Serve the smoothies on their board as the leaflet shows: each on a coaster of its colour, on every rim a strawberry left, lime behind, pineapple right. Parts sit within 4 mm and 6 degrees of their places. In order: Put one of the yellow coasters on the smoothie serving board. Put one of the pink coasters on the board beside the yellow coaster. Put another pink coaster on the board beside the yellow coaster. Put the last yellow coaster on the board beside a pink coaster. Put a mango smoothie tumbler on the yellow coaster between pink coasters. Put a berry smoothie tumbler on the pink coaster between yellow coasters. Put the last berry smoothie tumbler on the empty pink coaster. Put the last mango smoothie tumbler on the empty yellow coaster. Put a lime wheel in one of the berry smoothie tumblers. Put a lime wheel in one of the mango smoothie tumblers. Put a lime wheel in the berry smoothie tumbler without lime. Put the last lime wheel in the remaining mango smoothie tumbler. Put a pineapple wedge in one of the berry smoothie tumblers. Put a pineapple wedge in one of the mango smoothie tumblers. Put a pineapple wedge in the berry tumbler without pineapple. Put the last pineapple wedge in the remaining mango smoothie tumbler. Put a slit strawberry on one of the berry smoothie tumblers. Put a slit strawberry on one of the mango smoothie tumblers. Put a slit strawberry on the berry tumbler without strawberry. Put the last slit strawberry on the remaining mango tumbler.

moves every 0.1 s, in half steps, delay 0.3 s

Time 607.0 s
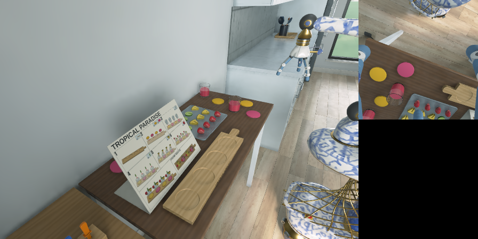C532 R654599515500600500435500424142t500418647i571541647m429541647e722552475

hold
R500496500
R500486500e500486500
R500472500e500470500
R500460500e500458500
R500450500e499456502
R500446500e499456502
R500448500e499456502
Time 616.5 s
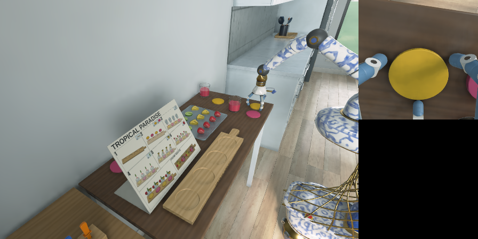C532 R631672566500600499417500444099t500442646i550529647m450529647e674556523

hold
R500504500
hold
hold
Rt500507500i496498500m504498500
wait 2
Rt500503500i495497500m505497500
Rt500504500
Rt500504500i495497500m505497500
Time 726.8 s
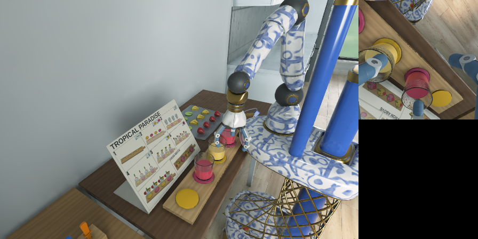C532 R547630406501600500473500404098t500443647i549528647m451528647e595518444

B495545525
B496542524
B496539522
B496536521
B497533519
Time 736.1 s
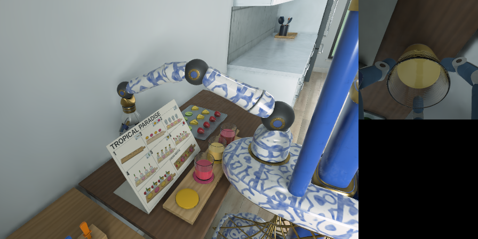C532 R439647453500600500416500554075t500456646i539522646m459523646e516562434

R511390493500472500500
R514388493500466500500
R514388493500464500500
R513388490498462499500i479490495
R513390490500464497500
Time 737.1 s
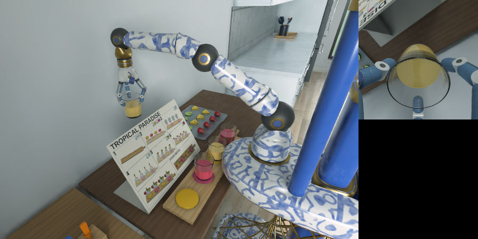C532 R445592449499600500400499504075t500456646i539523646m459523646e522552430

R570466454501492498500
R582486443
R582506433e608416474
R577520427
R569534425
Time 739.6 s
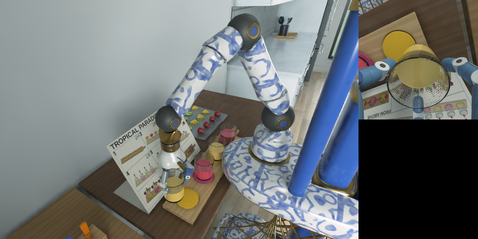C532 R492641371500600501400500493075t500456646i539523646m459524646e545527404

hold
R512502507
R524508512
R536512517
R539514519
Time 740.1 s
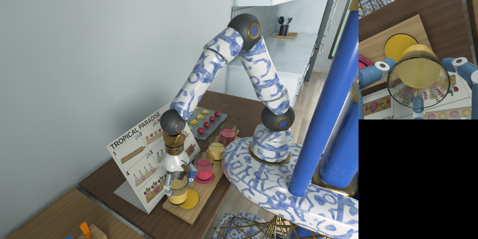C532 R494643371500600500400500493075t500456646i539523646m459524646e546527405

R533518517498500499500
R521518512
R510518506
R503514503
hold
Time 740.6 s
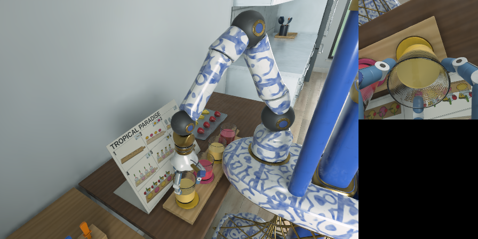C532 R502647376500600500400500493075t500456646i539523646m459524646e548525406

hold
hold
R500500500t500508499i489495498m511494498
Rt500499500i500500501m501500500
R500498500i501500500m499500500
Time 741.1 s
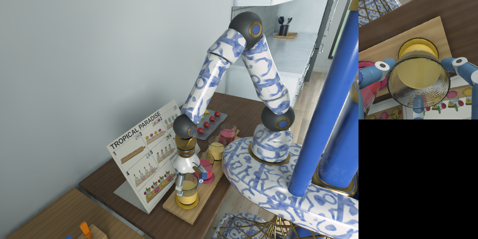C532 R503650376501600500400500493075t500456646i539523646m459524646e547526405

Rt500498500i501501500m499501500
Rt500498500i501501500m499501500
Rt500498500i502501500m498501500
Rt500494500i505503500m495503500
hold
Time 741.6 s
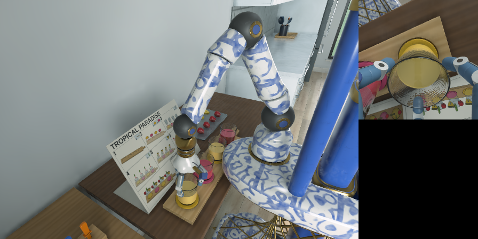C532 R503650376500600500400500493080t500453646i541524647m457525646e547526405

Rm498501500
hold
hold
hold
R500478500
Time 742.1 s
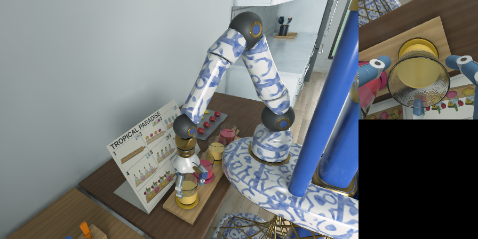C532 R503650376500600500400500493091t500447646i546527647m453527646e547526405

R502458501
R503444505500502500500
R508442515500506500500
R522444542500514500500
R537452571500522500500m501500500
R548464595500530500500
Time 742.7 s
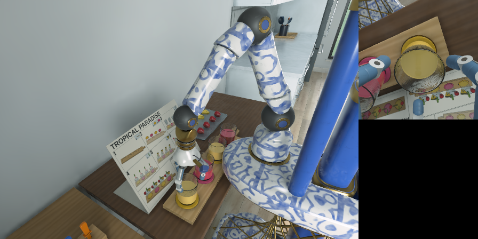C532 R503640377500600500400500495091t500447646i546527647m453527646e556522407

R552474612501536498500
R550480621501542498500
R546484625501548498500
R539490627501556498500
R535492629501562498500
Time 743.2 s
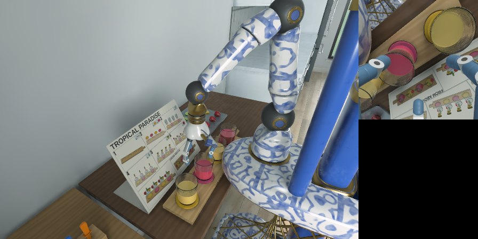C532 R514631402499600499403499523090t500447646i546527647m454527646e578516408

R530494629503568497500
R524496633503574497500
R516500634503582497500
R513504634501586498500
R507508634503588500500
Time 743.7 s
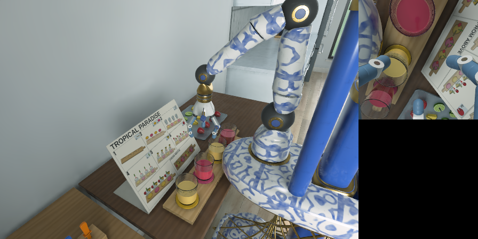C532 R523628435499600499430500572090t500447646i546527647m454527646e582516410

R504512634504590498500
R497516634504590498500
R493518633503588500500
R490522633503586500500
R487526633503582500500
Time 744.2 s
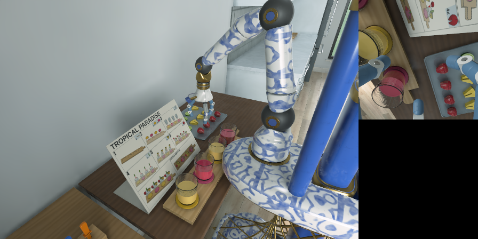C532 R524630469500600499501501600090t500447646i546527647m454527646e570519424

R484530631503576500500
R481534628503568500500
R477538627503562500500
R475542626503556500500
R474546624503550500500
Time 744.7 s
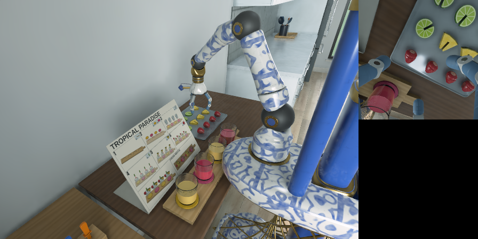C532 R520637502500600499566501575090t500447646i546527647m454527646e555531444

R473548621504542501500
R474554614504536501500
R476556603503532500500
R482554574503524500500
R488546545504514501500
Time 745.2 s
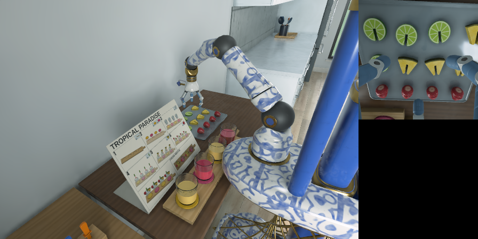C532 R513648534500600499591500541090t500447646i546527647m454527646e544555465

R493526520
R496512507502502501500
R499502502
hold
Rt500503500i498499500m502498500
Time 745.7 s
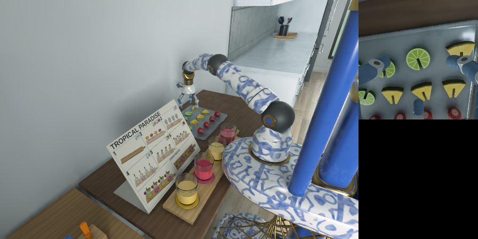C532 R510656545500600500595500530090t500447646i546527647m454527646e542571474

Rt500509500i493496500m507495500
Rt500512500i490494500m510494500
Rt500511500i490494500m510494500
Rt500505499i493496499m507496499
Rt500501500i499499500m501500500
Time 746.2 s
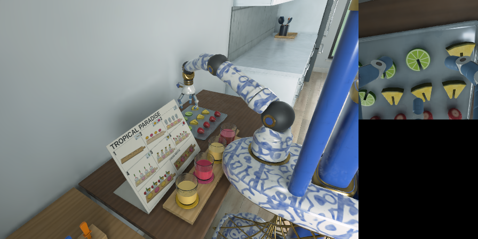C532 R510657545500600500595500530077t500455646i541524647m459523647e542571474

Rt500503500i496498499m504498500
Rt500510498i488493497m512493497
Rt500502500i497498500m503498500
Rt500498501i502501501m498501501
hold
hold
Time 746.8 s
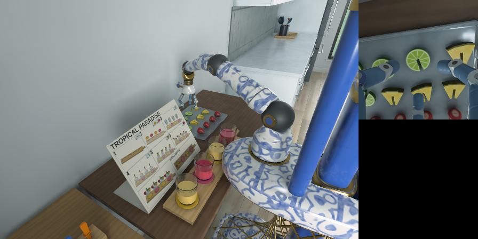C532 R510657545500600500595500530052t500466645i529517645m471517645e542571474

R500504500t500499500
R500518500
R499536502
R497548500
R497550500
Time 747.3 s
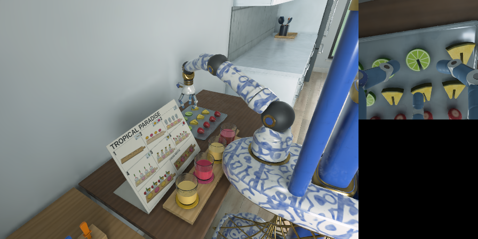C532 R510657545500600500595500530061t500461647i533519647m467519647e542572474

R498542499
R500532500
R500522500
R500516500
R500508500
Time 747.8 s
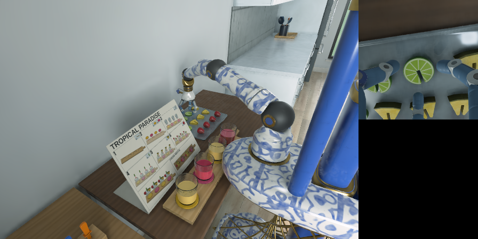C532 R509669545500600500595500530061t500461647i533519647m467519647e541578476

hold
hold
Rt500505500i496498500m504498500
hold
Rt500505500
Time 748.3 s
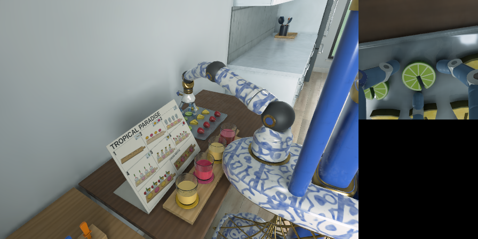C532 R509671545500600500595500530061t500461647i533519647m467519646e541579476

Rt500505500i496498500m504498500
Rt500505500i496498500m504498500
Rt500505500i496498500m504498500
Rt500502500i499499500m504498500
Rm501500500
Rt500505498i495496498m505497498
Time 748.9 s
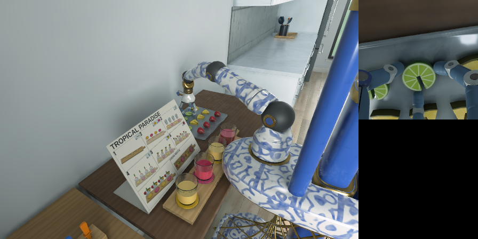C532 R509671545500600500595500530050t500469647i529517647m471517647e541579476

Rt500507498i492495498m507496498
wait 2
R501494498
R501480498
R501458498500494497500
R502440494500484494500
R508420478495464488500
R515404460491444479500
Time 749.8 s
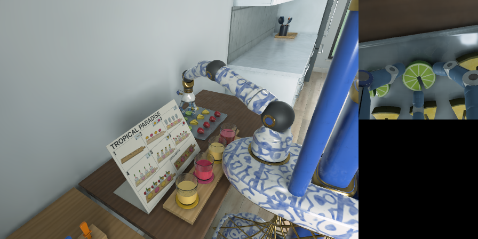C532 R510667545500600500595500531047t500470646i527517647m472516646e541576475

R517402449488426474500
R518412445483416470500
R520426446477414468500
R518436450475414468500
R517446452473414470500
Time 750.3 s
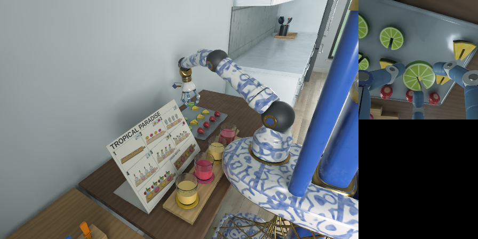C532 R514644535518598498565489575047t500470646i527517647m472516646e539562467

R516452453472414468500
R516460453469414469500
R515464455466416466500
R516470453464418465500
R516474453463418466500e501470467
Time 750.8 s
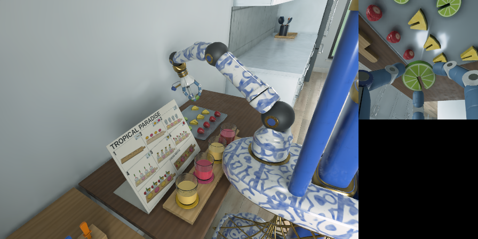C532 R519630523545589502492503600047t500470646i528517647m472516646e537554458

R517478452462420465500
R518480450460420464500
R517484449460422461500
R518488447458424460500
R520492446458426457500
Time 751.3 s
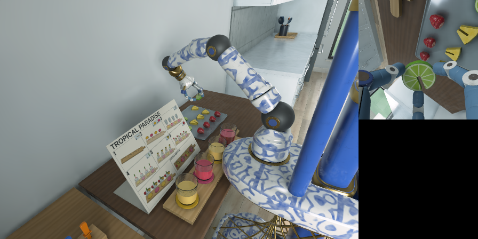C532 R524624511564575516435543563047t500470646i528517647m472516646e537545448

R521496444458426454500
R522500443458428454500
R523504438458432451500
R526506435459432450500
R527510431460434448500
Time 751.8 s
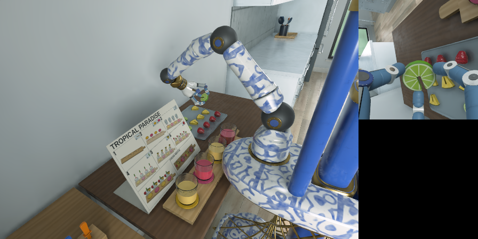C532 R530621498572558539440579493047t500470646i527517647m472516646e540537438

R532514422460436445500
R535520415462438442500
R542530410467442443500
R547538417470448449500
R542540444478462461500
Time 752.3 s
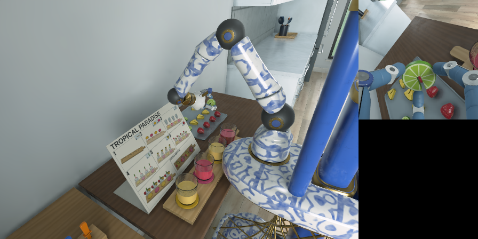C532 R538624479565542563502582443047t500470646i527517647m472516646e542532428

R533536476485476474500
R518524494492490488500
R506508500495498496500
hold
hold
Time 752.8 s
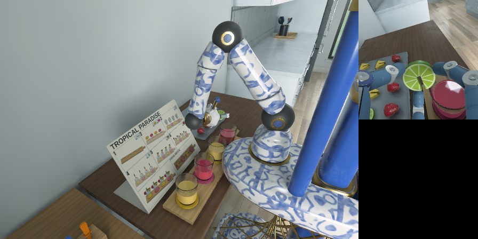C532 R547633468555535576545564438047t500470646i527517647m472516646e538534424

R501510498498504499500
R504520495498506499500
R504524495498504499500
R503522497
R501520498
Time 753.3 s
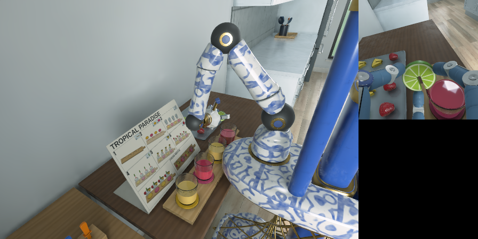C532 R547635467557535574544563436047t500470646i527517647m472516646e536535425

R500518500
R500518500
R501520498
R501522498
R503524500e481520513
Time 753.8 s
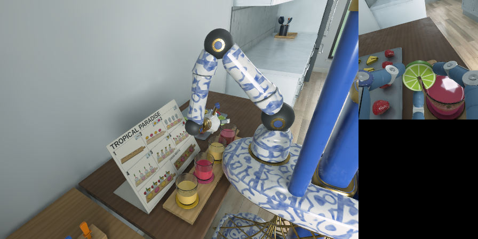C532 R547640467557535574544563436047t500470646i527517647m472516646e531539426

R503520500e484518513
R500514500e489514507
R500508500
hold
hold
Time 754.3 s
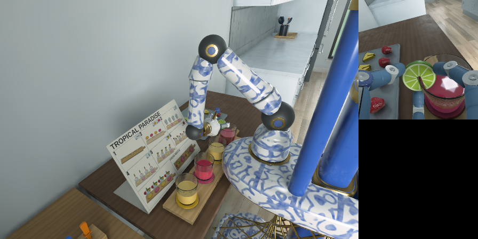C532 R548645467557535574544563436047t500470646i528517647m472517646e527544428

hold
Rt500504499i494496498m505497499
R498500499t500501500i498499500m502499500
Rt500499500i501500500m499500500
Rt500499500i501501500m499501500
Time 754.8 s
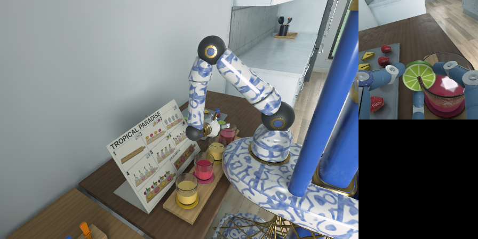C532 R548646467557536574544563436048t500470647i528517647m472517646e527544428

Rt500498500i502501500m498501500
Rt500498500i502501500m498501500
Rt500494500i505502500m495503500
Rt500494500i504502500m497502500
Rm498501500
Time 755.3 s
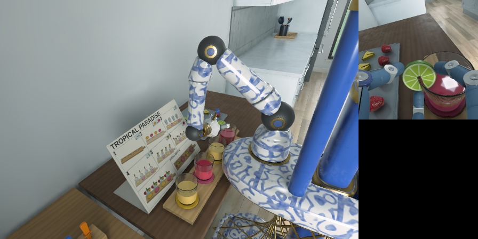C532 R547646466557536574544563436052t500468647i530518647m470518647e527544428

hold
hold
hold
R492488488i500499500
R481474476
R476456469503506505500
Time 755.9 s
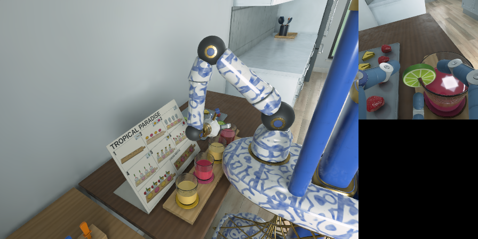C532 R547646466557536574544563436062t500462647i534520647m467520647e527544428

R478438474507514514500
R478414489515528529500
R479398509523542541500
R472406539530554551500
R466426563535562555500
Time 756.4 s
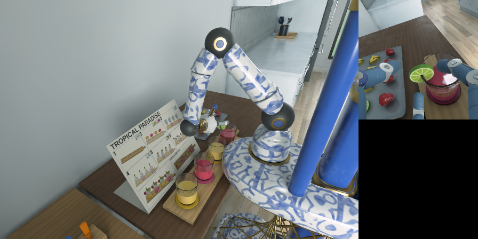C532 R542633460560538570531570435061t500462647i534519647m467520647e537534423

R461448574539566553500
R461466574540566552500
R465480570541566550500
R466486565541568548500
R468492559544570545500
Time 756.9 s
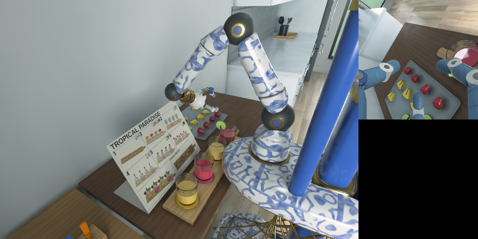C532 R533616474571553547462584462061t500462647i534519647m467520647e547528426

R469496558543572542500
R472498555542572540500
R473500553542574538500
R473502551543574536500
R473504551541576535500
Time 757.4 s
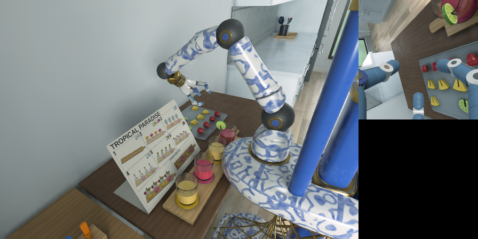C532 R525614489569568523428563530061t500462647i534519647m467520647e542534435

R474506549538578532500
R476508550538578529500
R477512549536580528500
R476514547536582528500
R476520547535582527500
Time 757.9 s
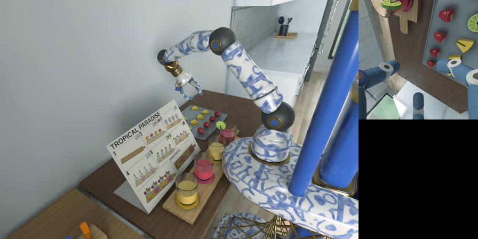C532 R517615501557582505459523589061t500462647i534519647m467520647e537542444

R474524546532582524500
R476530547530584523500
R474536549529586524500
R476546547526586525500
R475556545525586523500
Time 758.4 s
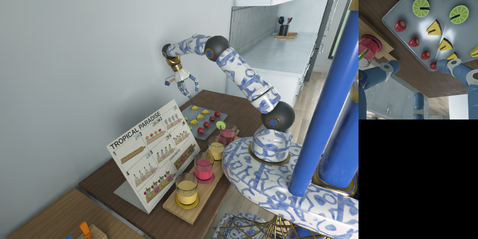C532 R510621513537593496531492595061t500462647i534519647m467520647e535550452

R478574542522588524500
R479588537522586524500
R485600530518582523500
R490604521513572522500
R497588513510554516500
